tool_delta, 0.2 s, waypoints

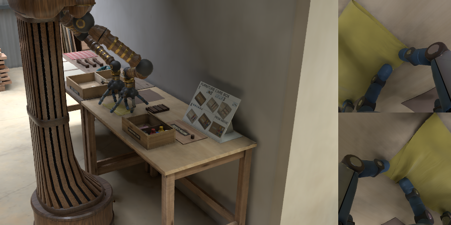R -276 1174 2848, 1 100 0, -54 0 84, 32, tips 0 -25 179, 146 0 157, 0 26 179, -146 0 158. L -390 1176 3015, 0 100 0, -54 0 84, 23, tips 0 23 177, 140 0 162, 0 -19 176, -140 0 162. Base. Camera 2045, 0 39 92, 100 -1 0

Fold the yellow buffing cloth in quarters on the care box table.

R500499500500500500501t500500501i500500500m500500499r500500500 L500501499500500500509t500503501i505500496m500494503r495500496 B500500500
